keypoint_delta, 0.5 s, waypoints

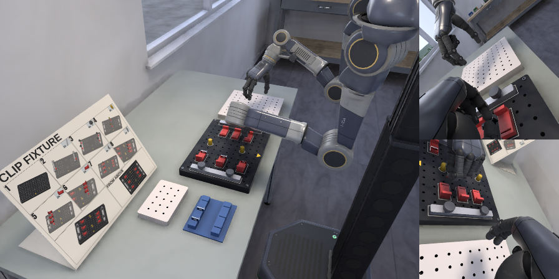R 208 611 1167, 0 100 0, -85 0 -52, 80, tips 15 -1 124, 24 94 125, 6 94 125, -10 40 66, -21 39 59. L 147 663 958, 6 97 25, -25 26 -93, 0, tips 18 -38 105, 19 -53 108, 6 -44 68, -10 -41 61, -22 -40 55. Base. Camera 709, 1 59 81, 100 -1 0

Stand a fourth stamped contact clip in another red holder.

R500500499504500504497500499t500500500i500500500m500500500r500500500l500500500 L501521501502501500502501500t500499500i500501499m500500500r500500500l500500500 B500500500
